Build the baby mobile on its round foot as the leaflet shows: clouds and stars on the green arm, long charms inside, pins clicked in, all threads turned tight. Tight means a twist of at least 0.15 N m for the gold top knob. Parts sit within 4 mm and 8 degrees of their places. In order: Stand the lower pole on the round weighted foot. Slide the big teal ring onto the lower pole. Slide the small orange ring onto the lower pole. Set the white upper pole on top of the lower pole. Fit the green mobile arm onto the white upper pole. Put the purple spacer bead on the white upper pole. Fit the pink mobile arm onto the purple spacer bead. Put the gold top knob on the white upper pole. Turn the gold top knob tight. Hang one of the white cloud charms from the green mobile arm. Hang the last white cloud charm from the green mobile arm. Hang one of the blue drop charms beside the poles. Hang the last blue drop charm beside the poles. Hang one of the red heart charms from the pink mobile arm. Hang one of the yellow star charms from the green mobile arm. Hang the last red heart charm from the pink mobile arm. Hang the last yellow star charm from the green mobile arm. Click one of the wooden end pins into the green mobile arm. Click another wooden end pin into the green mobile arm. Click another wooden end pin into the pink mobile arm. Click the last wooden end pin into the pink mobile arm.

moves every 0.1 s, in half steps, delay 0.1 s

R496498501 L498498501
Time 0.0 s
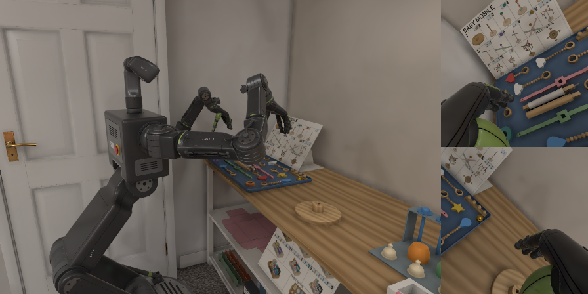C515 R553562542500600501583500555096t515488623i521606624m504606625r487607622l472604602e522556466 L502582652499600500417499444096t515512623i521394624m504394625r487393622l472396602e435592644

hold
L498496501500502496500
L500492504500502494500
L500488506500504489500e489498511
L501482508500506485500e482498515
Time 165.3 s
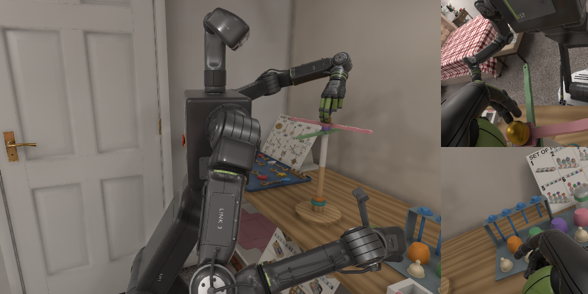C515 R598601416507549587600496494047t515504625i516589626m506543574r490540566l479539560e497602370 L598544521499600500553501585040t515481624i523425625m506427625r490459560l479460554e552516571

L498500501500456500500t500499500i500501500r500501505l501501503
L496498501500422500500l501501503e446496553
L494496502500406500500r500499503
L494496502500402500500l500500502
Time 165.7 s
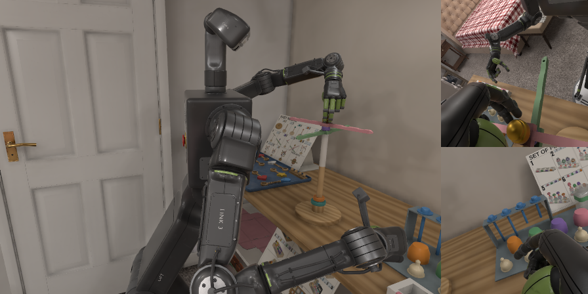C515 R598601415507549587600496494047t515504625i516589626m506543574r490540566l479539560e497602370 L599544521499600500516500599039t515480624i524426625m506427625r490460565l479461558e546515577

L496496500499404498500e435484543
L497498499499404498500
L499498496499404498500
L499498496499404498500
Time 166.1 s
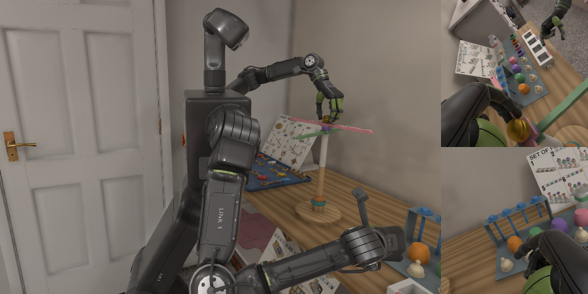C515 R598601416507549587600496494047t515504625i516589626m506543574r490540566l479539560e497602370 L598544521499600501446499584039t515480624i524426625m506427625r490459566l479461559e532512587

L497496499499406498500e471458498
L497498499498408501500
L499498496498406501500
L499498498500404500500e516442459
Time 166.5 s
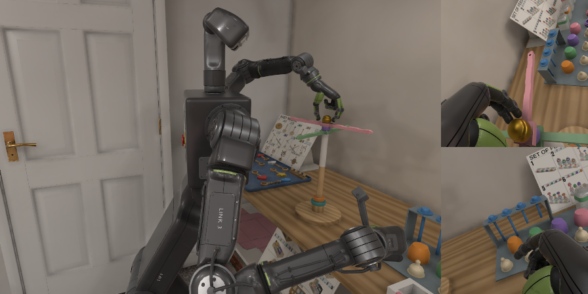C515 R598601416507549587600496494047t515504625i516589626m506543574r490540566l479539560e497602370 L598544520499600500405499530039t515480624i524426625m506427625r490459566l479461559e526504587

L499496498502402499500
L499498498500402500500
L500498500500404500500e541444424
L498498501500404500500
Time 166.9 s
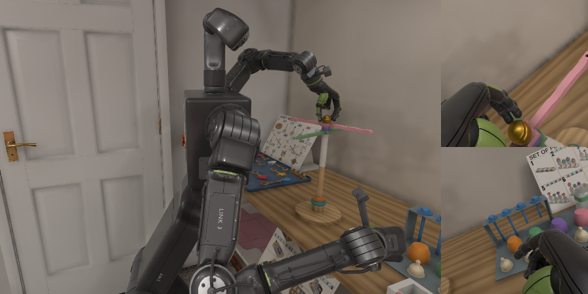C515 R598601416507549587600496494047t515504625i516589626m506543574r490540566l479539560e497602370 L599544520500600500409500459039t515480624i524426625m506427625r490459566l479461559e531493576

L498498501501402502500
L498498501501408502500e544472420
L496498500501444502500
L496498500501480502500
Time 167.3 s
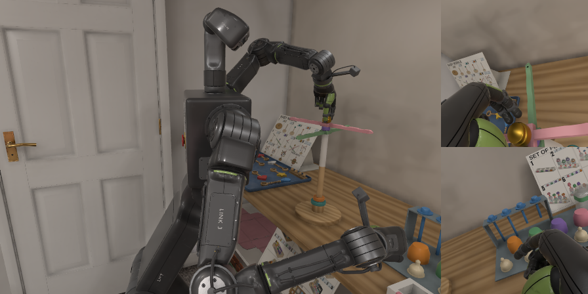C515 R598601415507549587600496494047t515504625i516589626m506543574r490540566l479539560e497602370 L599544520500600500454500411039t515480624i524426625m506427625r490459566l479461559e540484559

L495498504500496500500
hold
hold
Lt500494500i500506500m500505500
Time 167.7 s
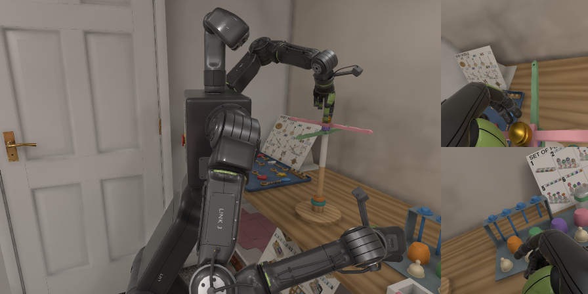C515 R598601416507549587600496494047t515504625i516589626m506543574r490540566l479539560e497602370 L599544520500600500458500409039t515480624i524426625m506427625r490459566l479461559e541483557

Lt500496500i500502500m500501500
Lt501483496i499508498m500508498r500500498l500499499
Lt500496500i500505500m500504500r500500501l500500501
Lt500503501i500499501r500500501
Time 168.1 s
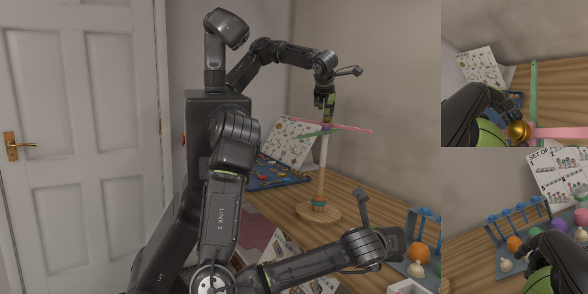C515 R598601415507549587600496494047t515504625i516589626m506543574r490540566l479539560e497602370 L599544520500600500457500409026t515472623i523431625m506432624r490459565l479461559e541483557

L496498501t501489498i499505499m500504499r499500500l501500500
Lt503470489i498513496m500510496r500500497l501500497
Lt505460481i498519493m500516492
Lt504463482i498520493r500500497l501500497
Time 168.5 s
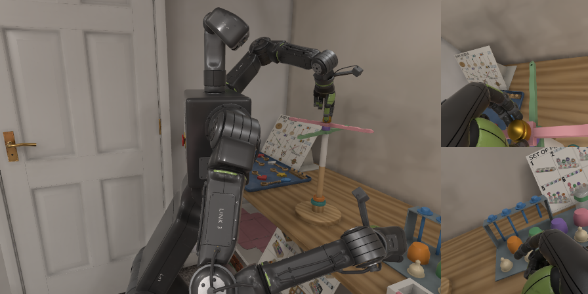C515 R598601415507549587600496494047t515504625i516589626m506543574r490540566l479539560e497602370 L599544520500600500457500410023t516471624i523432625m506433625r490460564l479461558e541483557

Lt504462482i497523492m499520492r500500497l501500497
L496498501500506500500r500500497
L496498501500540500500r500500497l500500498
L497500503500576500500
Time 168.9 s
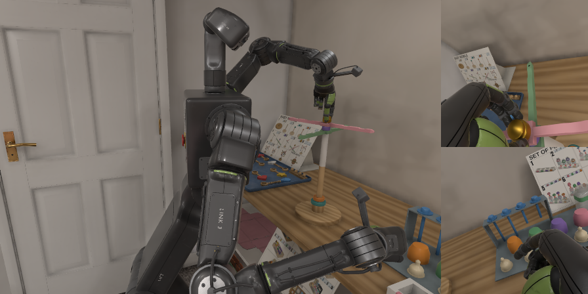C515 R598601415507549587600496494047t515504625i516589626m506543574r490540566l479539560e497602370 L599544520500600501452500412022t516470624i523432625m505434625r490460560l480461554e541483557

L497500503500594500500t503464483i498521493m501517492r500499497l500499498e457530577
L495498504498596501500t502465484i498520493m501516493
L496498501498596501500t502466485i498519494m501515493
L498500501500596500500t502467485i497518494r499499499l500499499e461556569
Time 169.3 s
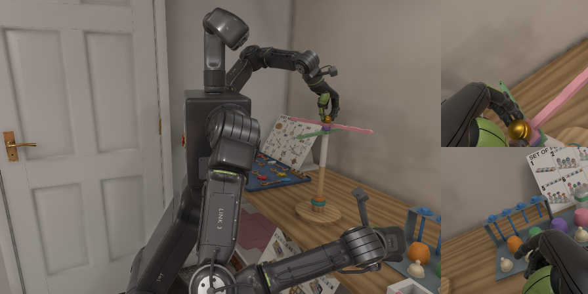C515 R598601416507549587600496494047t515504625i516589626m506543574r490540566l479539560e497602370 L598544520499600500407499462022t517471624i524432625m506434625r490459558l479460552e533490572

L496500501499596498500t501468486
L496498500498596501500t501469487m499515494r500499499l500499499
L496498501498594501500r500499499l500499499
L498498501497594499500e501542519
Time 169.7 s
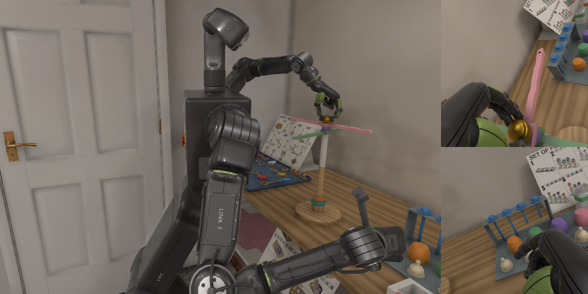C515 R598601416507549587600496494047t515504625i516589626m506543574r490540566l479539560e497602370 L598544520499600501406499533023t516471624i524432625m506434625r490458557l478459551e526502585

L498498501500594500500r500499499
L498498501500594500500t501468486
L498498501500596500500
L498498501500598500500
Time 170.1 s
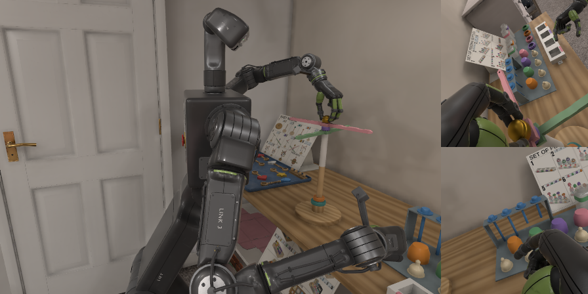C515 R598601416507549587600496494047t515504625i516589626m506543574r490540566l479539560e497602370 L598544521500600500450500586023t516471624i523432625m505434625r490457556l478458551e530511587

L497498499500598500500e564512460
L497498499500596500500
L496498501500596500500
L498498501500594500500e565502436
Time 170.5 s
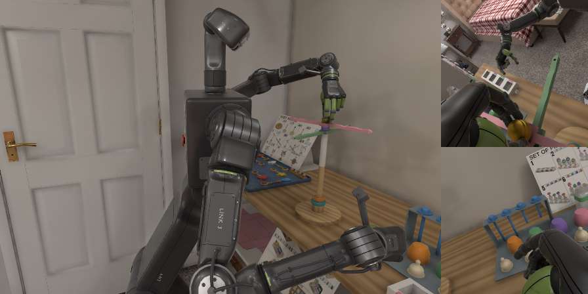C515 R598601416507549587600496494047t515504625i516589626m506543574r490540566l479539560e497602370 L598544521500600500520501598023t516471624i523432625m505434625r490457556l478458551e542515580

L497498499502560499500
L497498499502522499500
L496498501502504499500
hold
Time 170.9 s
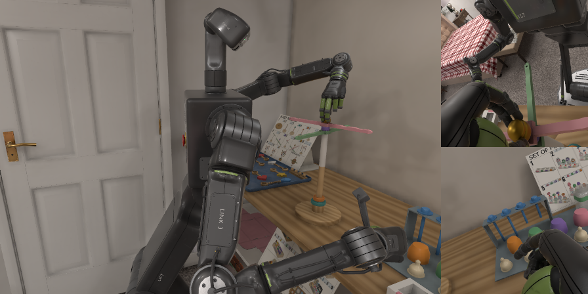C515 R598601415507549587600496494047t515504625i516589626m506543574r490540566l479539560e497602370 L599544520500600499554501584023t516471624i523432625m505434625r490457556l478458551e551515571

hold
hold
hold
Lt500481494i499510498m500509497
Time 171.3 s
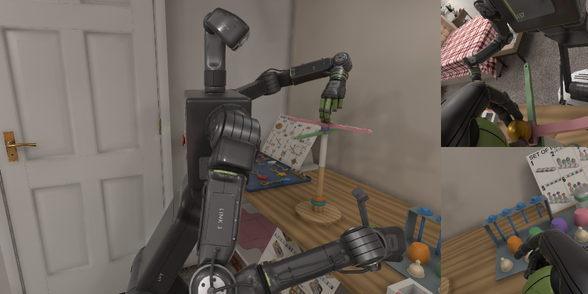C515 R598601416507549587600496494047t515504625i516589626m506543574r490540566l479539560e497602370 L598544521500600500554501584023t516471624i523432625m505434625r490457556l478458551e551515571

Lt500498500i500501500m500501500
Lt500502500i500498500m500498500
L496498501t500503500i500496500m500496500
Lt500508500i500493500m500493500r500501502l500501501
Lt499508500m501493500r500502504l500501503
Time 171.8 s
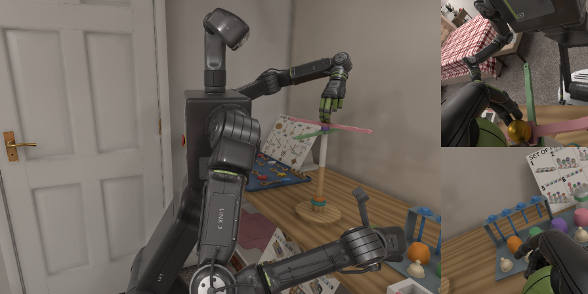C515 R598601416507549587600496494047t515504625i516589626m506543574r490540566l479539560e497602370 L598544521500600500554500584030t516474624i524429625m505430625r490457556l478458551e551515571

Lt499505500i500499500m501498500r500501503l501502506
Lt499501500i500502500r500501506
L498498501500482500500
L498498501500444500500r500501504l500500502
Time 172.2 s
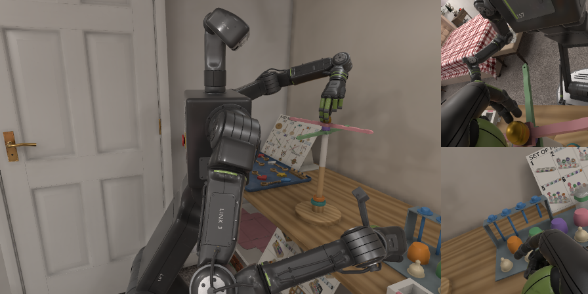C515 R598601415507549587600496494047t515504625i516589626m506543574r490540566l479539560e497602370 L598544520500600500552500585039t515480624i524426626m506427625r490459562l479461556e551515571

L496498501500416500500l500500502e439498558
L494498502500406500500r500500502
L496498501499404498500l500500502e430488551
L497498499497402499500
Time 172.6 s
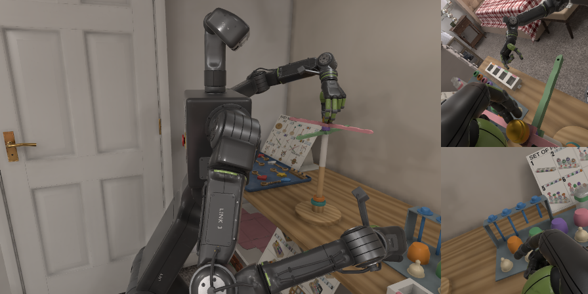C515 R598601416507549587600496494047t515504625i516589626m506543574r490540566l479539560e497602370 L598544521499600501494499600038t515480624i524427626m506427625r490460565l479461559e541515581

L497496499497402499500
L497498499500404500500e449470518
L499498496500406500500
L499496496499406498500
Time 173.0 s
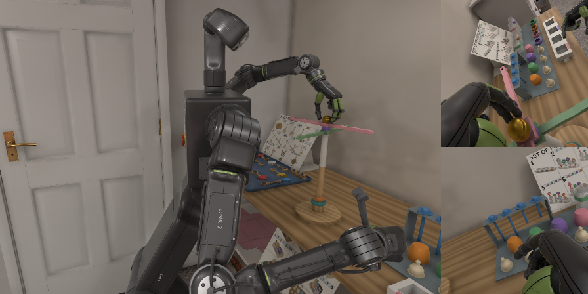C515 R598601416507549587600496494047t515504625i516589626m506543574r490540566l479539560e497602370 L598544521499600501429499570038t515480624i524427626m506427625r490460566l478461560e528510588

L499496498499406498500
L497498499500406500500e505444470
L499498498500404500500
L499498498500402500500
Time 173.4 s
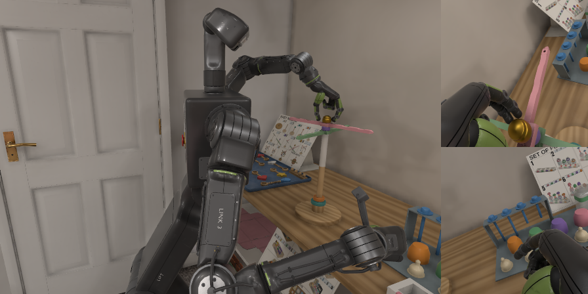C515 R598600416507549587600496494047t515504625i516589626m506543574r490540566l479539560e497602370 L598544520499600500400499508038t515480624i524427626m506427625r490460566l478461560e526500584

L499500498500404500500e537440430
L500498500500404500500
L498496501500404500500
L498498501501402502500e544464414
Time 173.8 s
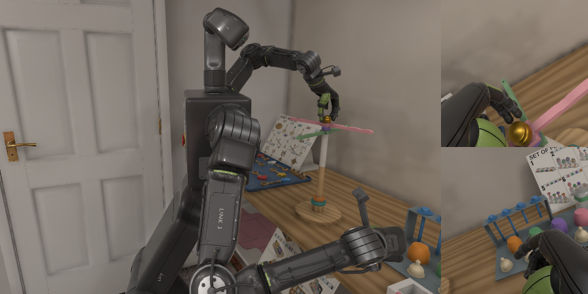C515 R598601415507549587600496494047t515504625i516589626m506543574r490540566l479539560e497602370 L599544520500600500420500440038t515480624i524427626m506427625r490460566l478461560e533488570

L496500501501418502500
L496498500501456502500
hold
L497498503500498500500
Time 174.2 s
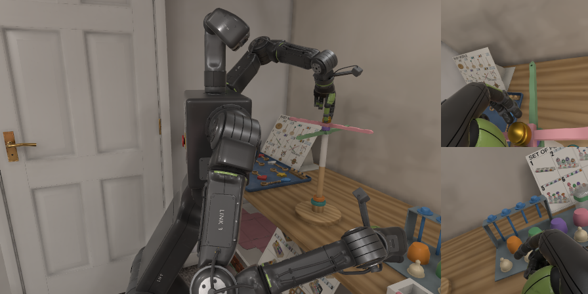C515 R598601415507549587600496494047t515504625i516589626m506543574r490540566l479539560e497602370 L599544520500600500456500410038t515480624i524427626m506427625r490460566l478461560e540483557

hold
hold
L497500499t500491500i500505500m500509500
Lt500490500m500510500
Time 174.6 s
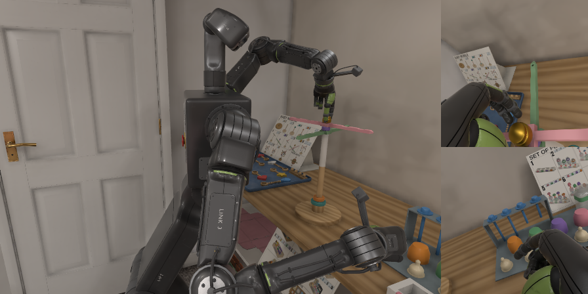C515 R598601416507549587600496494047t515504625i516589626m506543574r490540566l479539560e497602370 L599544520500600500456500410038t515480624i524427626m506427625r490460566l478461560e541483557

Lt500496500i500506500m500505500
Lt500501500i500506500m500499500
Lt501494499i500502499m500503499
Lt502477493i499508497m500511496r500500498l501500498
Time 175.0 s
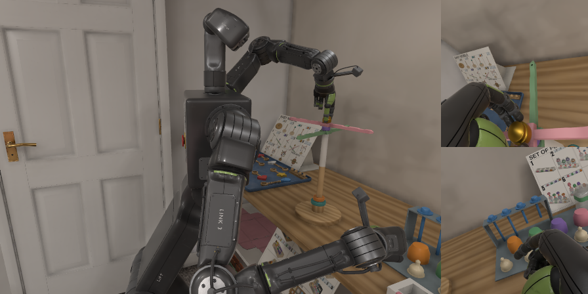C515 R598601415507549587600496494047t515504625i516589626m506543574r490540566l479539560e497602370 L599544520500600500456500410028t515476625i524433626m506433625r490460566l478461560e541483556

Lt503469489i498512496m499514494r500500497
Lt503472490i498513496l501500497
Lt503471489i498514496m500515494r500500497
Lm500515494r500500497l501500497
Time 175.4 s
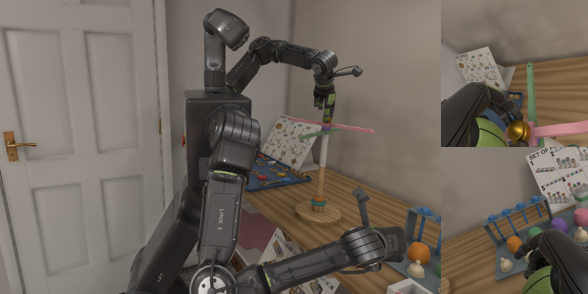C515 R598601415507549587600496494047t515504625i516589626m506543574r490540566l479539560e497602370 L599544520500600500456500410023t515472624i524433625m505434625r490460563l479461557e541483556

L496498501500516500500r500500497
L497498503500552500500t502472489r500500497l500500498
L497498503500582500500t501473490m500514494r499500497l500500498e463520570
L495498504500594500500
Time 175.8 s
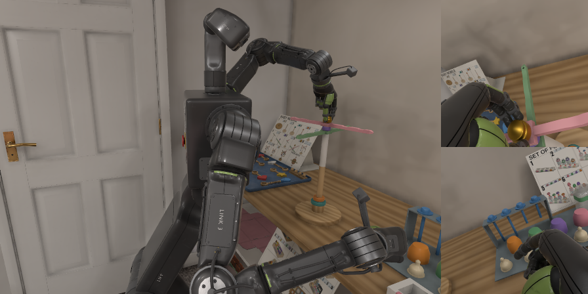C515 R598601415507549587600496494047t515504625i516589626m506543574r490540566l479539560e497602370 L599544520500600501435500424023t516472624i524433625m505434625r491460559l479461554e539484561

L494498502500596500500t501471489i498515495m500515494r500499498l500499498
L496498501498598501500t502468487i498516495m500516493e456554575
L498498501498596501500t502466485i497518494m500518492
L497498499497596499500t502467486m500517493r499499499l500499499
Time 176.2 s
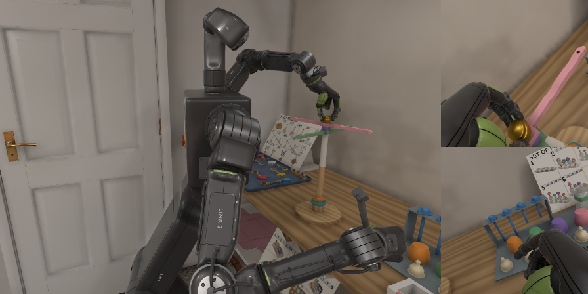C515 R598601416507549587600496494047t515504625i516589626m506543574r490540566l479539560e497602370 L598544520499600501401499487023t516472624i524433625m506434625r490459557l479460552e530493577

L496498501497596499500i497517495
L497498503499594498500e492550529
L498498501500594500500t501469487i498516495m499516493r500498500l500499500
L497498499498594501500t501470488i498515495
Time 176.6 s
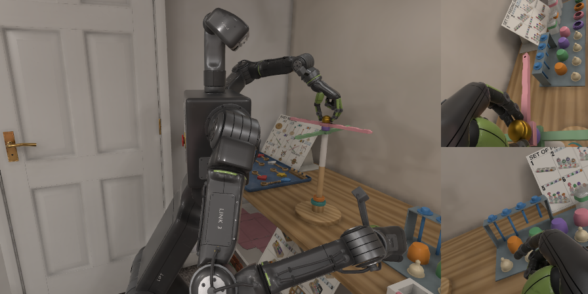C515 R598601416507549587600496494047t515504625i516589626m506543574r490540566l479539560e497602370 L598544521500600501416500554023t516472624i524433625m507434625r490458556l478459551e525505587

L498496501498596501500
L498496501500598500500t501471489m500515494e550520478
L498496501500598500500t501472489
L497496499500598500500i498514496
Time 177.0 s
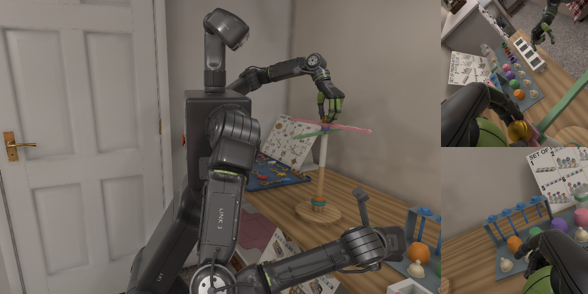C515 R598601416507549587600496494047t515504625i516589626m506543574r490540566l479539560e497602370 L598544521500600500473500596023t516472624i524433625m506434625r490457556l478458551e533512586

R497498499 L497496499500596500500t500472489r500500499
L497496499502596499500e567504440
L497496499502584499500
L497496499500548500500t501473490i497513496m499514494
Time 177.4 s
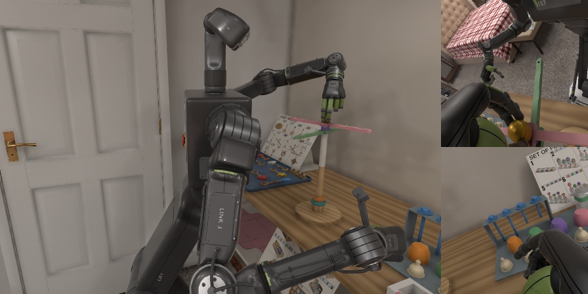C515 R598601416507549587600496494047t515504625i516589626m506543574r490540566l479539560e497602370 L598544521500600499543501590023t515472624i525433625m507434625r490457556l478458551e547515575

L496498501502516499500t501477492i498512497m499513495
Lt500482494i498509497m499511496
hold
Lm500510496
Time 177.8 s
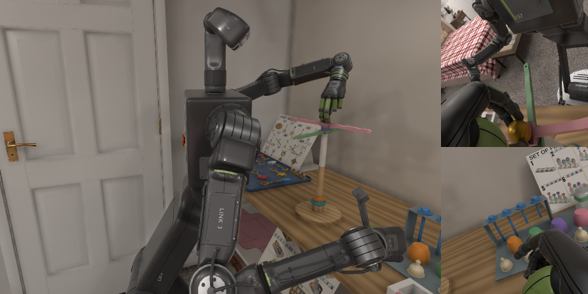C515 R598601415507549587600496494047t515504625i516589626m506543574r490540566l479539560e497602370 L598544521500600500555500584024t515472624i524433625m506434625r490457556l478458551e552515571

Lt500478493i499511497m500512495
L497496499500500500500t501474490i498513496m500514494
Lt501479493i498510497m500511496
Lt500493498i499503499m500504499
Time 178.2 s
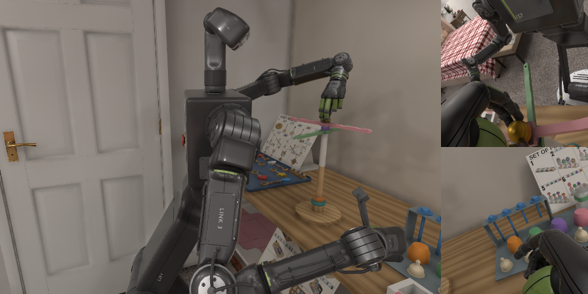C515 R598601415507549587600496494047t515504625i516589626m506543574r490540566l479539560e497602370 L598544521500600500555500584023t515472624i524433625m506434625r490457556l478458551e552515571

Lt500501500i500499500m500499500
Lt500503500i500497500m500497500
L498498501t500504500i500495500m500495500
Lt500506500i500493500m500493500r500502504l501502503
Lt500504500i500497500m500495500r500501504l500501503
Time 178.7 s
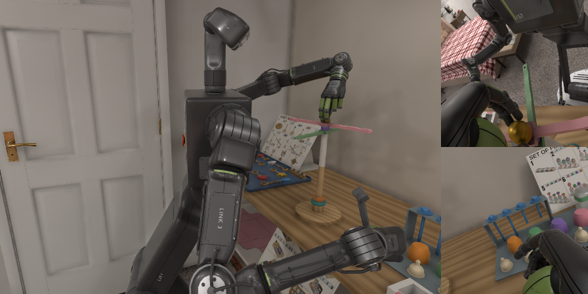C515 R598601415507549587600496494047t515504625i516589626m506543574r490540566l479539560e497602370 L598544521500600500555500584030t515476624i524430625m506431625r490457556l478458551e552515571

Lm500498500r500502507l500502505
L498498501500494500500l500501503
L496498501500460500500r500500503e472494528
L496498501500424500500r500500502l501500502
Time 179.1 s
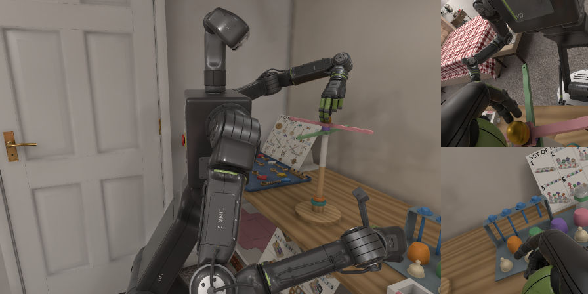C515 R598601415507549587600496494047t515504625i516589626m506543574r490540566l479539560e497602370 L598544520500600500553500585038t515480624i524427625m506426625r490460563l478460556e552515571

L494498502500408500500r500500502
L494498502499404498500r500500502e431490555
L496498501499402498500l500500502
L497496499497404499500r500500501
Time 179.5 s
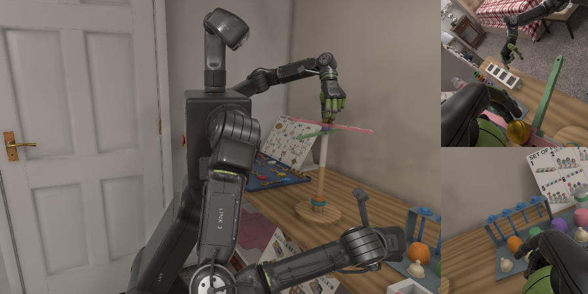C515 R598601416507549587600496494047t515504625i516589626m506543574r490540566l479539560e497602370 L598544521500600501493499600038t515480624i524427625m506427625r490459565l479460558e539514582

L499498498497404499500e446472521
L499498498499404498500
L497496497500406500500
L497496497500408500500
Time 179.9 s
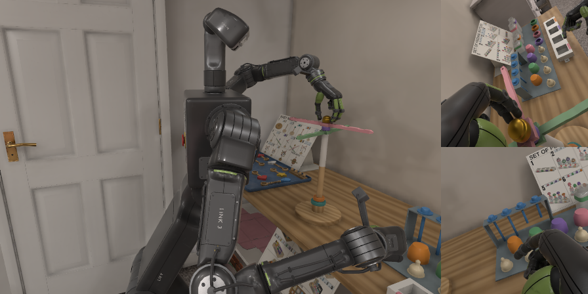C515 R598601416507549587600496494047t515504625i516589626m506543574r490540566l479539560e497602370 L598544521500600501429499570038t515480624i524427625m506427625r490459566l478461560e527508588

L499498498500408500500e497448475
L499498498499406498500
L499496498500404500500
L499498498500402500500e533436436
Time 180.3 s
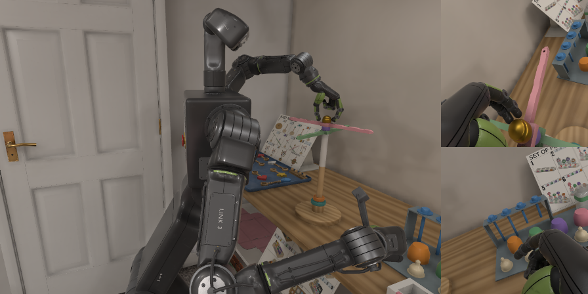C515 R598601416507549587600496494047t515504625i516589626m506543574r490540566l479539560e498602370 L598544520500600500400500508038t515480624i524427625m506427625r490459566l478460560e526498583

L500498500500402500500
L498498501500404500500
L498498501501404502500e544458414
L498498501501408502500
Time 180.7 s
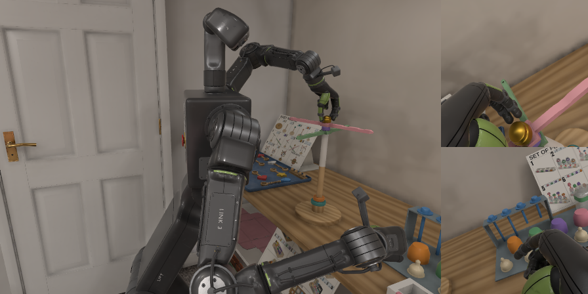C515 R598601415507549587600496494047t515504625i516589626m506543574r490540566l479539560e497602370 L599544520500600500420500440038t515480624i524427625m506427625r490459566l478460560e534486568

L496498500501440502500
L496500500501476502500
L496498501500496500500
L495498504
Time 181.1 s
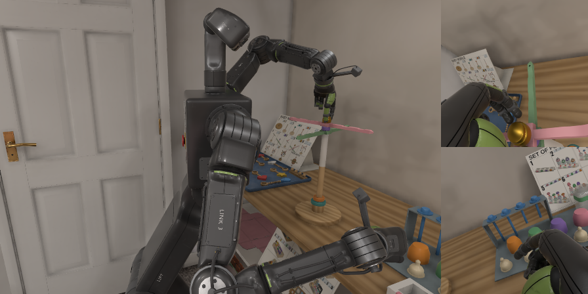C515 R598601415507549587600496494047t515504625i516589626m506543574r490540566l479539560e497602370 L599544520500600500454500411038t515480624i524427625m506427625r490459566l478460560e540482557

hold
hold
hold
Lt500490500i500510500m500510500
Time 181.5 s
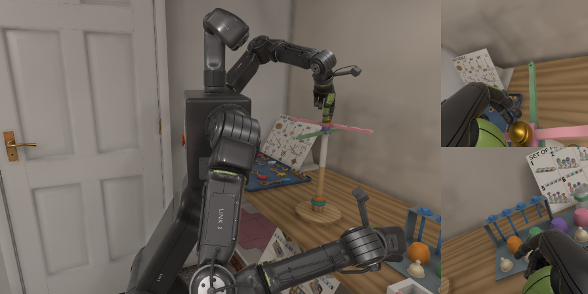C515 R598601415507549587600496494047t515504625i516589626m506543574r490540566l479539560e497602370 L599544520500600500454500411038t515480624i524427625m506427625r490459566l478460560e540482557

Lt501492499i500503500m500504499r500500499l500500499
Lt500498500i500502500m500503500r500501500l500501500
Lt500494499i499504499m500504499
Lt502478494i498513497m500512496r500500498l501500498
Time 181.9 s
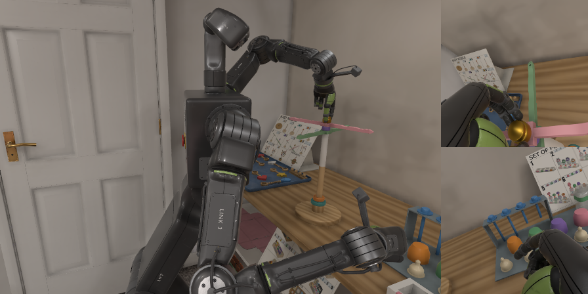C515 R598601415507549587600496494047t515504625i516589626m506543574r490540566l479539560e497602370 L599544520500600500454500411028t515474624i524431625m506431625r490460566l478461559e540482557

Lt504463485i498519494m499518492r500500497
Lt505461481i498520493m499519491r500500497l501499497
Lt505461481i497521492m499520491r500500497l501500497
L498498501500518500500t504462482i496522492r500500497l501500498
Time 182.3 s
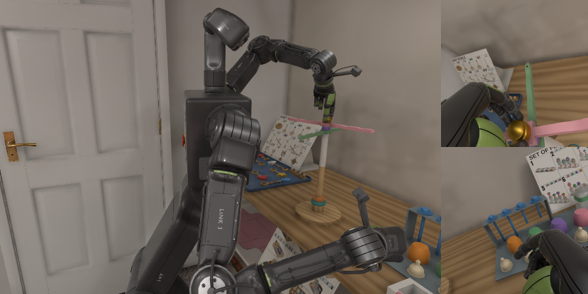C515 R598601415507549587600496494047t515504625i516589626m506543574r490540566l479539560e497602370 L599544520500600500454500411023t515471624i524433625m505434625r490460563l479461557e540482557

L496498501500556500500r500500497l500500498
L497498503500586500500t503463483i498522493r500500497l500500498e459522572
L495498504500594500500t503465484i498521493m501518492l500500498
L494498502499596498500t502466485i498520494m501517493r500499498l500499498
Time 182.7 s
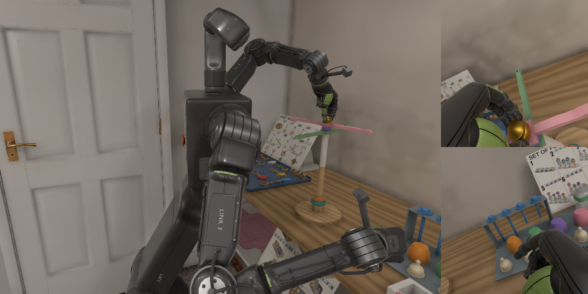C515 R598601415507549587600496494047t515504625i516589626m506543574r490540566l479539560e497602370 L599544520499600501425500434022t516471624i523433625m504435624r490460560l479461554e535485565

L496498501497598499500t502468486i497518494m501516493e459556576
L498498501500596500500t501470488i498517495m501515494r500499498l500499499
L498498501500596500500t501473489i497516495m500514494r499499499l500499499
L498498501498596501500t500474490i497515495r499499499
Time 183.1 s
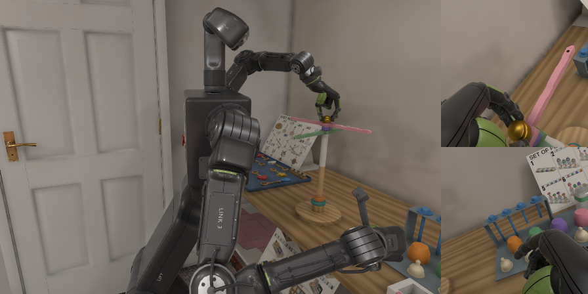C515 R598601416507549587600496494047t515504625i516589626m506543574r490540566l479539560e497602370 L598544520500600501400500500023t516471624i524433625m506434625r491459557l479459552e527496581

L496498501498594501500t500475491i497514496m500513495r500499499l500499499
L496498501498592501500r500498499e510542513
L498498501498594501500t500473490i498515495
L498498501500598500500
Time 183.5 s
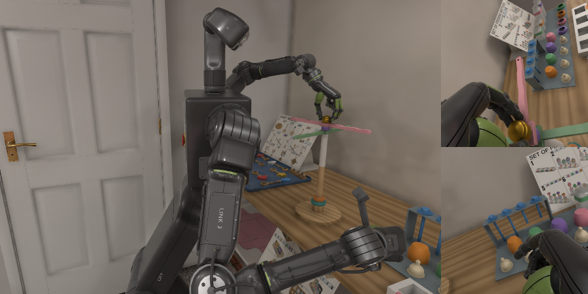C515 R598601416507549587600496494047t515504625i516589626m506543574r490540566l479539560e497602370 L598544520499600500424499565023t516472624i524433625m506434625r490458556l478458551e526507588

L498498501499598498500e553522477
L498498501499598498500
L497498499500596500500
L497498499500596500500
